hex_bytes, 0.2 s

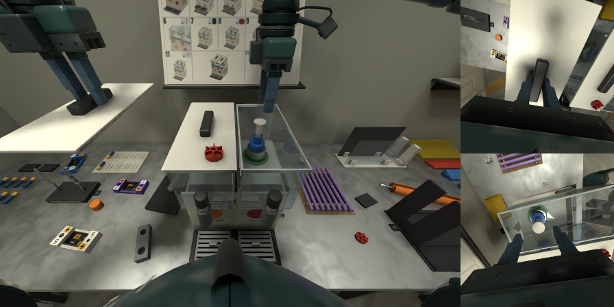R 84 145 355, 0 100 -1, 0 -1 -100, 63. L -256 109 281, 1 100 0, 100 -1 0, 21. Base. Head 0 41. Camera 533, 0 66 75, 100 0 0

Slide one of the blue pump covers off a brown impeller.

7D780A9828008008006E7800800800800800800FF6800800800800800
